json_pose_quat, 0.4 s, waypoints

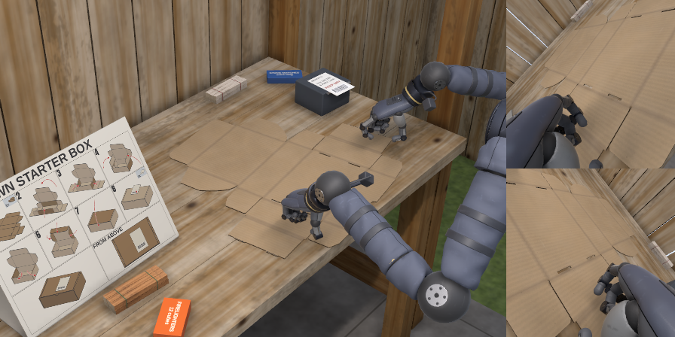R 499 -107 46, 3 3 -100, 85 52 4, 30, tips 16 16 107, 16 78 108, 6 44 75, -10 40 67, -22 39 59. L 466 300 36, 4 -3 -100, -91 40 -4, 30, tips 16 -16 107, 16 -78 107, 6 -43 74, -10 -40 66, -21 -39 59. Base. Camera -267 1485 1180, 49 -65 -58, -80 -60 1
{"right": {"position": [0.499, -0.107, 0.046], "rotation": [0.005, 0.488, 0.873, 0.021], "gripper": 0.030, "thumb": [0.016, 0.016, 0.107], "index": [0.016, 0.078, 0.108], "middle": [0.006, 0.044, 0.075], "ring": [-0.010, 0.040, 0.067], "little": [-0.022, 0.039, 0.059]}, "left": {"position": [0.466, 0.300, 0.036], "rotation": [0.008, -0.546, 0.837, -0.020], "gripper": 0.030, "thumb": [0.016, -0.016, 0.107], "index": [0.016, -0.078, 0.107], "middle": [0.006, -0.043, 0.074], "ring": [-0.010, -0.040, 0.066], "little": [-0.021, -0.039, 0.059]}, "base": [0.000, 0.000, 0.000]}

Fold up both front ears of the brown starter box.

{"right": {"position": [0.495, -0.111, 0.018], "rotation": [0.023, 0.465, 0.884, 0.044], "thumb": [0.016, 0.016, 0.108], "little": [-0.021, 0.039, 0.059]}, "left": {"position": [0.460, 0.301, 0.017], "rotation": [0.027, -0.539, 0.841, -0.046], "thumb": [0.015, -0.016, 0.107], "middle": [0.006, -0.043, 0.075], "little": [-0.021, -0.039, 0.060]}}
